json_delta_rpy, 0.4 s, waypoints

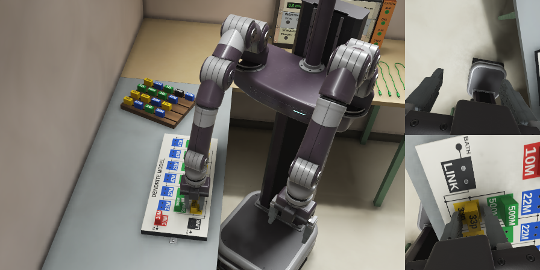R 463 -107 45, 0 0 -100, 52 -86 0, 38. L 502 242 253, 0 0 -100, 0 -100 0, 94. Base. Camera 1270 464 1270, -61 -42 -67, -60 80 4

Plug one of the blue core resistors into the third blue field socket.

{"right": {"position": {"x": -15.6, "y": -13.7, "z": 34.6}, "rotation": {"roll": -0.1, "pitch": 0.0, "yaw": -6.1}}, "left": {"position": {"x": -0.1, "y": 0.0, "z": -0.1}, "rotation": {"roll": 0.0, "pitch": 0.1, "yaw": 0.0}}}
